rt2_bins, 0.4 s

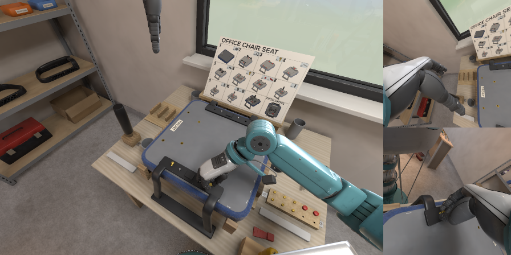R 323 -100 245, 0 0 -100, -1 100 0, 4, tips 15 35 124, 24 55 126, 7 54 126. L 561 14 590, 0 0 -100, -100 0 0, 96, tips 15 12 123, 21 -106 124, 4 -106 125. Base. Camera 120 -11 745, 66 -9 -75, -14 -99 0

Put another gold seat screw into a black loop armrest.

0 128 128 125 128 128 128 255 128 128 128 128 128 128 128 128 128 128 128 128 128 128 128 0 128 128 128 128 128 128 128 128 128 128 128 128
